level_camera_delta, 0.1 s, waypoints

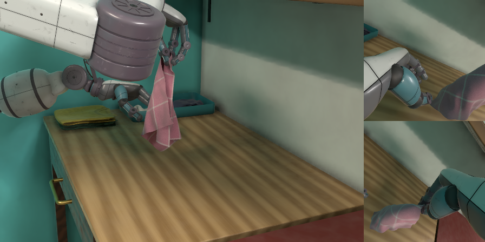R -31 212 1218, 6 98 -17, 92 1 39, 0, tips 18 53 153, 31 61 154, 6 65 154. L -108 408 1348, 58 53 -62, -73 1 -68, 37, tips 22 -29 153, 30 -87 154, 6 -86 155. Base. Camera 543, 0 30 95, 100 -1 0

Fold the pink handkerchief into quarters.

R503501505504515498501t508536482i497475488m501488494 L500500500499499500501t500500500i500499500 B500500500
